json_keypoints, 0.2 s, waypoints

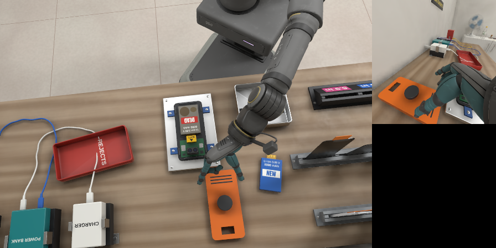R 649 271 870, 51 38 -77, 61 -79 1, 62, tips 13 -11 103, 13 90 104, 5 38 70. Camera 781 299 1588, -27 -23 -94, -54 84 -5
{"arm": {"points": [588.7, 224.8, 963.0, 624.4, 303.2, 869.9, 674.5, 238.5, 870.6], "thumb": [13.0, -10.7, 103.2], "index": [13.3, 89.6, 103.6], "middle": [4.9, 38.0, 69.8]}}

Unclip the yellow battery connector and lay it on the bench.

{"arm": {"points": [588.8, 224.8, 963.0, 624.8, 302.7, 869.9, 674.1, 238.9, 870.6], "thumb": [13.1, -10.7, 103.6], "index": [13.5, 89.5, 103.4], "middle": [4.8, 36.6, 64.2]}}
